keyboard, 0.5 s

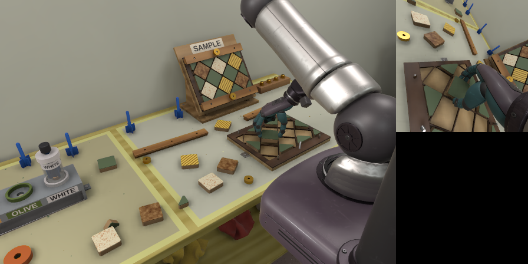R 227 566 870, 0 100 0, -98 0 20, 51, tips 15 14 125, 24 80 125, 6 80 125, -10 43 55, -22 42 51. Base. Camera 610, -2 53 84, 100 4 0

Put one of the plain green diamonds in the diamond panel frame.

> d1 f1 w1 i2 q1 l3 x15
